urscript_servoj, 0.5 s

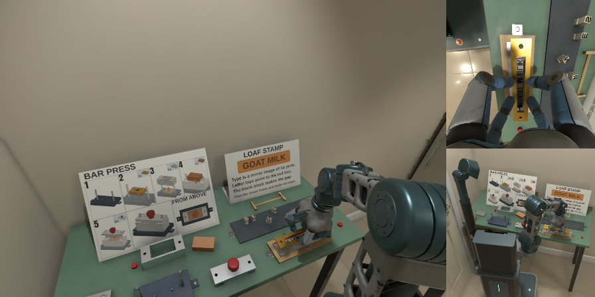R joints 101 -60 0 128 -8 43 18, 295 -342 848, 17 -1 -99, 60 -79 11, 41, tips 0 -30 156, 31 0 156, 0 30 157, -30 0 156. Torso joints 482. Base. Camera 19 119 1475, 74 -41 -53, -48 -88 0
servoj([1.7566, -1.0436, 0.0040, 2.2395, -0.1476, 0.7585, 0.3060])
rq_move(190)
set_thumb([0.000, -0.030, 0.156])
set_index([0.031, 0.000, 0.156])
set_middle([0.000, 0.030, 0.157])
set_ring([-0.030, 0.000, 0.156])
set_torso([0.482])
set_base([0.000, 0.000, 0.0000])

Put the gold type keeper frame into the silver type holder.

servoj([1.7535, -1.0490, 0.0152, 2.2575, -0.1252, 0.7203, 0.2926])
rq_move(213)
set_thumb([0.000, -0.025, 0.155])
set_index([0.022, 0.000, 0.153])
set_middle([0.000, 0.020, 0.153])
set_ring([-0.021, 0.000, 0.153])
set_base([0.000, 0.000, -0.0002])
